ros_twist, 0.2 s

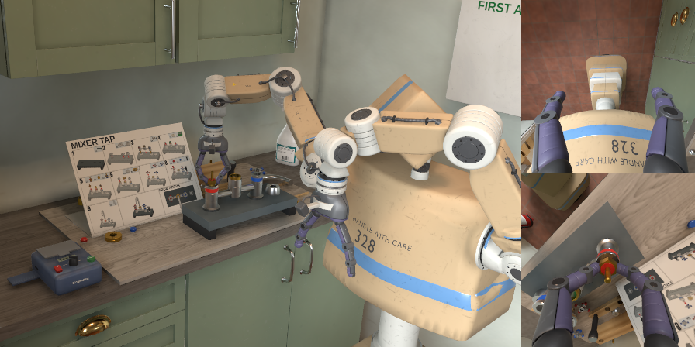R 72 -696 177, 0 0 -100, 74 -67 0, 19, tips 0 -18 145, 0 17 145. L 283 -31 273, 0 0 -100, 0 -100 0, 126, tips 0 75 146, 0 -74 147. Base. Camera 1129 688 864, -63 -69 -35, -75 66 6

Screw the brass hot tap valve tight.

right_twist: {linear: {x: -0.006, y: -0.003, z: -0.001}, angular: {x: 0.00, y: 0.01, z: -1.79}}
right_gripper: {position: 0.004}
right_thumb: {thumb_x: 0.000, thumb_y: -0.034, thumb_z: 0.031}
right_index: {index_x: 0.000, index_y: 0.045, index_z: 0.050}
left_twist: {linear: {x: 0.000, y: 0.000, z: 0.000}, angular: {x: 0.00, y: 0.00, z: 0.00}}
left_gripper: {position: 0.126}
left_thumb: {thumb_x: 0.000, thumb_y: 0.000, thumb_z: 0.000}
left_index: {index_x: 0.000, index_y: 0.000, index_z: 0.000}
cmd_vel: {linear: {x: 0.000, y: 0.000}, angular: {z: 0.00}}
